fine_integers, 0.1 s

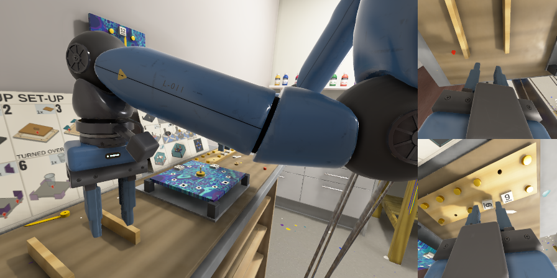R 530 -355 907, 0 0 -100, -21 -98 0, 37. L 399 303 948, 0 0 -100, -32 -95 0, 34. Base. Camera 145 461 1136, 49 -85 -21, -86 -51 5
53030,-35508,90676,-31224,3343,81,3708,39856,30315,94843,30989,-5144,3,3356,0,0,0

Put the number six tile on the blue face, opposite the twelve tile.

53107,-35505,90451,-31264,3340,18,3708,39827,30365,94837,30986,-5144,6,3357,-2,0,-2
